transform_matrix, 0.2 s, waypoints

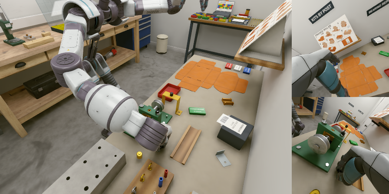R 754 -589 25, 0 0 -100, 16 99 0, 7, tips 21 43 153, 34 68 154, 9 71 154. L 659 164 462, 0 0 -100, -100 0 0, 119, tips 22 14 152, 30 -130 154, 6 -130 154. Base. Camera 875 -1007 656, -32 71 -63, 91 42 0
right matrix: -0.988 0.155 -0.002 0.754 0.155 0.988 -0.003 -0.589 0.001 -0.003 -1.000 0.025; gripper: 0.007; thumb: 0.021 0.043 0.153; index: 0.034 0.068 0.154; middle: 0.009 0.071 0.154
left matrix: -0.001 -1.000 0.000 0.659 -1.000 0.001 -0.005 0.164 0.005 0.000 -1.000 0.462; gripper: 0.119; thumb: 0.022 0.014 0.152; index: 0.030 -0.130 0.154; middle: 0.006 -0.130 0.154
base: 0.000 0.000 0.000

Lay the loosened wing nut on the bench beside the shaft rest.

right matrix: -0.988 0.155 -0.001 0.754 0.155 0.988 -0.003 -0.587 0.001 -0.003 -1.000 0.015; gripper: 0.000; thumb: 0.021 0.051 0.151; index: 0.033 0.064 0.153; middle: 0.009 0.067 0.152
left matrix: 0.000 -1.000 0.000 0.659 -1.000 0.000 -0.001 0.164 0.001 0.000 -1.000 0.462
